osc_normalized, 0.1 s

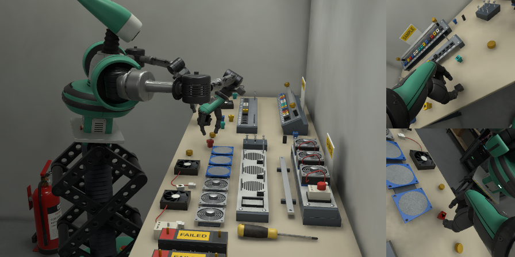R 395 -195 927, 1 0 -100, -99 -13 -1, 20, tips 15 22 125, 15 72 125, 6 44 74, -10 40 66, -22 39 59. L 444 98 928, 1 0 -100, -91 41 -1, 17, tips 15 -24 124, 15 -69 125, 6 -44 74, -10 -40 66, -21 -39 60. Base. Camera -160 -1863 1509, 27 91 -31, 96 -28 -1

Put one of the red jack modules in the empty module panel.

[-0.001, 0.004, -0.045, 0.000, 0.000, 0.000, 0.58, 0.000, 0.000, 0.000, 0.000, 0.000, 0.000, 0.000, 0.000, 0.000, 0.000, 0.000, 0.000, 0.000, 0.000, 0.000, -0.001, 0.001, -0.049, 0.000, 0.000, 0.000, 0.64, 0.000, 0.000, 0.000, 0.000, 0.000, 0.000, 0.000, 0.000, 0.000, 0.000, 0.000, 0.000, 0.000, 0.000, 0.000, 0.000, 0.000, 0.000]
